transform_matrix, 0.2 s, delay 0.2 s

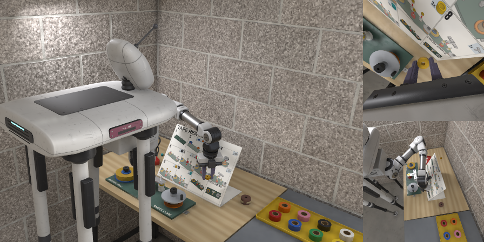R 516 -148 143, 7 9 -99, 81 -58 1, 28. Base. Camera -680 -1043 996, 69 62 -36, 68 -73 3
matrix: 0.578 0.813 0.073 0.516 0.808 -0.582 0.093 -0.148 0.118 0.005 -0.993 0.143; gripper: 0.028
base: 0.000 0.000 0.000

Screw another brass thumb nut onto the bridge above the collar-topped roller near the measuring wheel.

matrix: 0.577 0.813 0.073 0.516 0.808 -0.582 0.092 -0.147 0.118 0.006 -0.993 0.144; gripper: 0.000
base: -0.016 0.034 -0.002
